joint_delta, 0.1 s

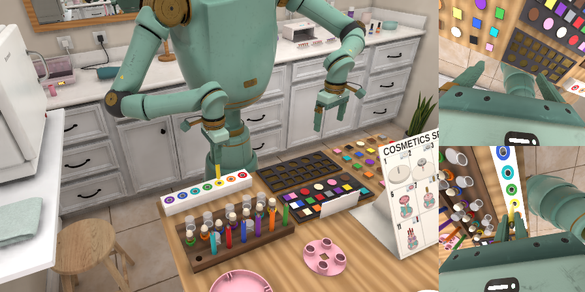R joints 6 44 -33 126 82 -124 10, 283 -249 149, 0 0 -100, -99 17 0, 12. L joints 52 39 -75 108 92 -107 100, 377 162 171, -1 0 -100, 0 -100 0, 110. Torso joints 482. Base. Camera 951 -650 713, -71 44 -55, 56 83 -6

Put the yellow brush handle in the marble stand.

R487490492495472514492488 L500499500499500500499500 B500500500
